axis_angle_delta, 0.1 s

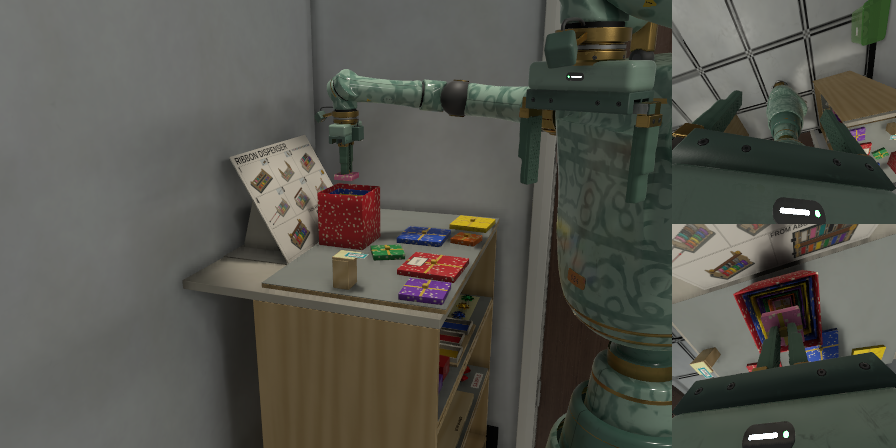R 497 -569 210, 0 -1 -100, -53 -85 0, 12. L 379 379 368, 1 0 -100, 50 -86 0, 110. Base. Camera 700 948 502, -11 -95 -28, -99 12 -3

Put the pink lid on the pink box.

right position: 0.1 0.0 -1.0; rotation: 0.65 -0.65 0.40 0.5; gripper: 0.0
left position: 0.0 0.0 0.0
base: 0.0 0.0 0.0
